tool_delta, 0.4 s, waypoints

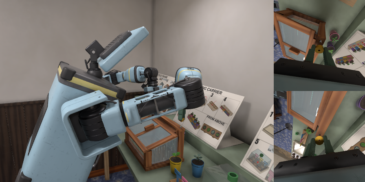R 223 346 906, -10 96 -27, 52 28 80, 26. L 116 359 1150, 13 96 -24, 89 0 46, 26. Base. Camera 580, 0 22 97, 100 0 0

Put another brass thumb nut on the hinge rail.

R501502510500500440474 L500500500500500500474 B500500500
